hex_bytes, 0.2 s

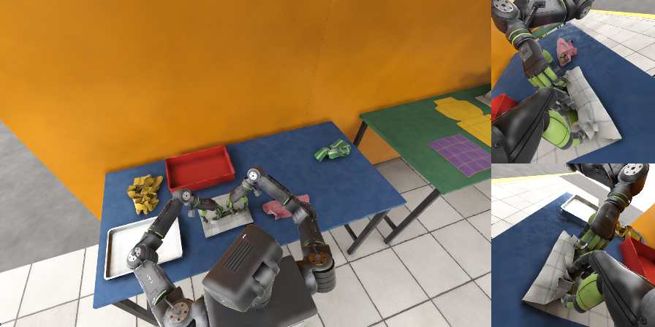R -52 1062 635, 6 98 -20, -97 1 -25, 47, tips 15 16 125, 21 78 126, 4 78 126, -13 78 122, -27 79 109. L -186 1065 582, 6 98 -19, -93 -2 -37, 49, tips 15 -16 124, 21 -77 125, 4 -84 124, -13 -78 122, -28 -80 109. Base. Camera 1909, -1 74 67, 100 2 0

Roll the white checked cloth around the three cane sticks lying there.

7F07DA8088008008008378008008008008008008008008008008008008008008007EC8208088008008007E380080080080080080080181B80D800800800800800800800800800
